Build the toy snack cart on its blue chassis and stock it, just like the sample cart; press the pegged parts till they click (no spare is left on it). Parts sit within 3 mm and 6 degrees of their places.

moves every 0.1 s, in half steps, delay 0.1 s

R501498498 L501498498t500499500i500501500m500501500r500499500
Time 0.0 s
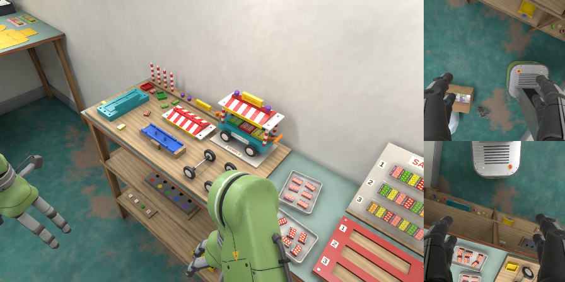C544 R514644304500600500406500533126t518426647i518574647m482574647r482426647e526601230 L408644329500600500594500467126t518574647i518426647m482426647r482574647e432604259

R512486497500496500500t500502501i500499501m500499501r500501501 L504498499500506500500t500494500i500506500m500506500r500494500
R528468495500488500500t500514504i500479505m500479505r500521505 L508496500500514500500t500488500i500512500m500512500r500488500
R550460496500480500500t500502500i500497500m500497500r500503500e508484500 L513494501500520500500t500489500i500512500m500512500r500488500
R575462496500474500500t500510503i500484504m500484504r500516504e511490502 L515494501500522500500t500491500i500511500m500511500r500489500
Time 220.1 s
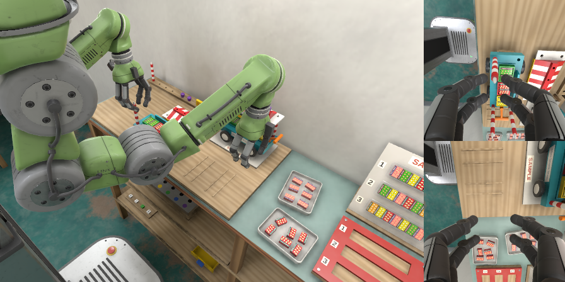C544 R532643387500600500564500576051t518467647i518534647m482533647r482467647e470608349 L444642441516598487563500578020t518518646i518482646m482482647r482518647e377610404

L529452510504486493500
L519476545502476493500t500500501
L500500584501470498500
L488512606500466500500
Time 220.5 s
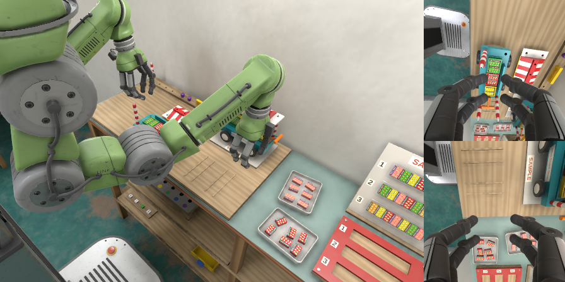C544 R532643386500600500564500576051t518467647i518534647m482533647r482467647e470607349 L448635448521597491552497585020t518518647i518482646m482482647r482518647e381607407

L485514608500466500500
L484516607502466500500
L484516607502466501500
L484514607502466501500
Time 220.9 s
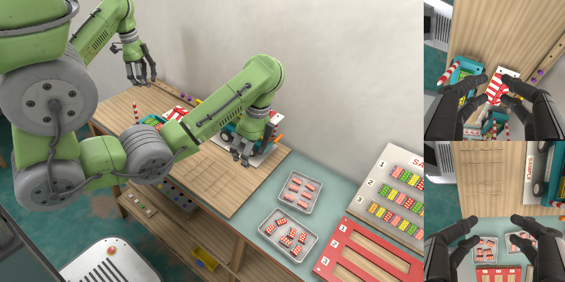C544 R532644387500600500564500577051t518467647i518534647m482533647r482467647e470607349 L447638468522597495532498595020t518518647i518482646m482482647r482518647e387607418

L484514607504466501500
L486516606504466501500
L486516606502466501500
L486516606502464500500
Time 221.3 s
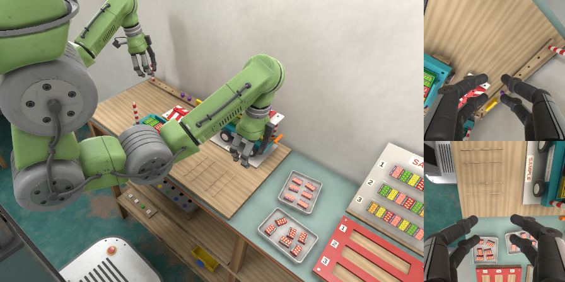C544 R532643386500600500564500576051t518467647i518534647m482533647r482467647e470607349 L444641492521598501507497600020t518518647i518482646m482482647r482518647e392607431

L484514607504464499500
L484514607504466501500
L486514604504466501500
L487514602504466501500
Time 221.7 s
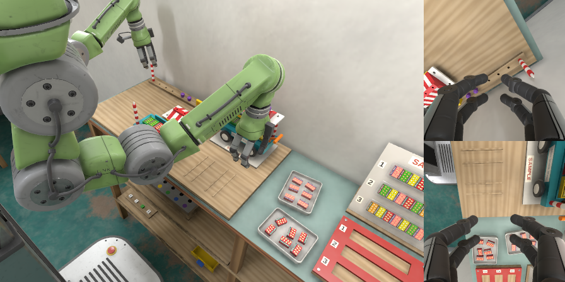C544 R532643387500600500564500577051t518467647i518534647m482533647r482467647e470607349 L442645516519598506482498598020t518518647i518482646m482482647r482518647e395604446

L488514595502470501500
L498514570500486498500
L507512539497500495500
L508506515
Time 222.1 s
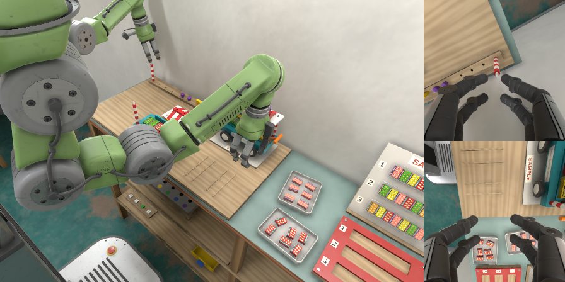C544 R532643387500600500564500577051t518467647i518534647m482533647r482467647e470607349 L441648535518598509464498593020t518518647i518482646m482482647r482518647e398596460

L500500502501502498500
hold
hold
L500498498500500500500
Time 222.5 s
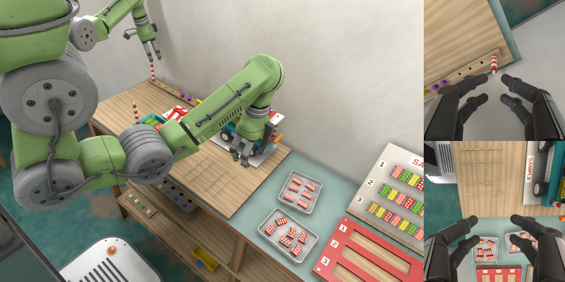C544 R532643386500600500564500577051t518467647i518534647m482533647r482467647e470607349 L442649538520598507465500594020t518518647i518482646m482482647r482518647e399594462

hold
L500508498
L501526496
L501536496
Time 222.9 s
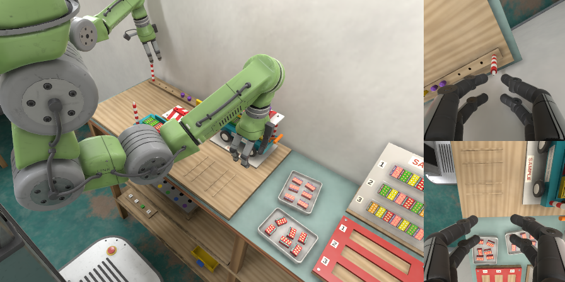C544 R532643387500600500564500576051t518467647i518534647m482533647r482467647e470607349 L442650538520598507465500594020t518518647i518482646m482482647r482518647e399594462

L501536496
L501526498
L500510498
L500498498500500500500
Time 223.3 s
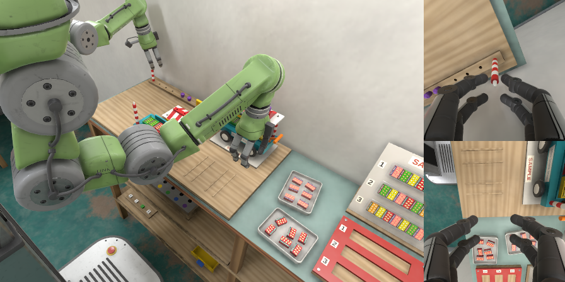C544 R532643387500600500564500576051t518467647i518534647m482533647r482467647e470607349 L443658537520598507465500594020t518518647i518482646m482482647r482518647e399597462

Lt500496500i500502500m500504500r500497500
Lt500494500i500504500m500506500r500495500
Lt500494500i500504500r500495500
Lt500494500i500505500m500506500r500495500
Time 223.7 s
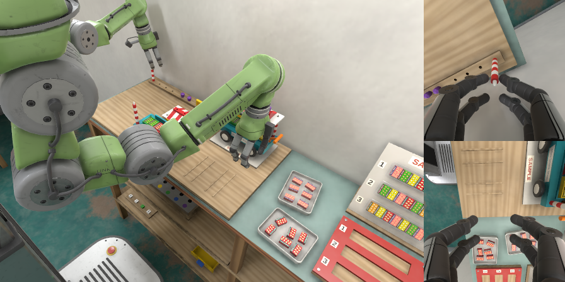C544 R532643387500600500564500576051t518467647i518534647m482533647r482467647e470607349 L443658537520598507465500594015t518514647i518483646m482485647r482516647e399597462

Lt500494500i500505500m500506500r500495500
Lt500499500i500499500m500506500r500495500
Lt500500499i500500499m500506500r500494500
Lr500494500
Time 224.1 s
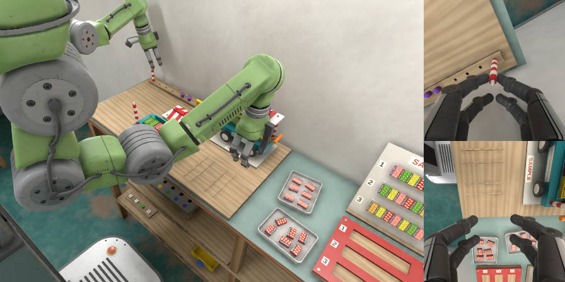C544 R532643387500600500564500576051t518467647i518534647m482533647r482467647e470607349 L443658537520598507465500594010t518510648i518485647m482492647r482510647e399597462

Lt500495498i500505498m500504498r500497498
Lt500491497i500510497m500509495r500492496
Lt500491497i500511497r500492495
hold
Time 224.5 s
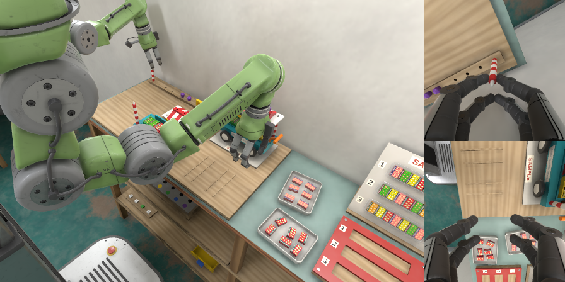C544 R532643387500600500564500576051t518467647i518534647m482533647r482467647e470607349 L443658537520598507465500594008t518509647i518485646m482495646r482507646e399597462

Li500512496m500509496r500492496
Lt500492497
hold
hold
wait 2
